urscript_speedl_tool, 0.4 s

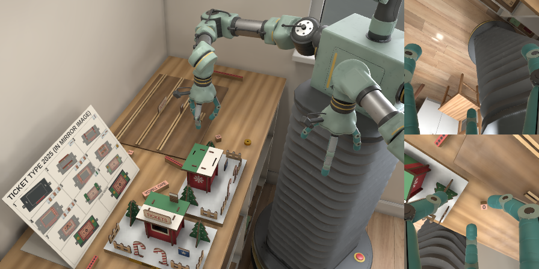R 4 891 1076, 0 100 -3, 29 3 96, 60, tips 0 -47 147, 30 17 147, -28 16 147. L 347 736 753, 0 100 0, -65 0 76, 142, tips 0 82 147, 71 -41 147, -71 -41 147. Base. Camera 1053, 0 67 74, 100 0 0

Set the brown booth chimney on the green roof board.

speedl(in_tool([0.115, 0.115, 0.014, -0.02, 0.03, 1.23]), a=5) # right
rq_move(204) # right
set_thumb([0.000, 0.044, 0.000]) # right
set_index([-0.019, -0.010, 0.000]) # right
set_middle([0.018, -0.010, 0.001]) # right
speedl(in_tool([0.000, 0.000, 0.000, 0.00, 0.00, 0.00]), a=5) # left
rq_move(0) # left
set_thumb([0.000, 0.000, 0.000]) # left
set_index([0.000, 0.000, 0.000]) # left
set_middle([0.000, 0.000, 0.000]) # left
set_base([0.000, 0.000, 0.000])
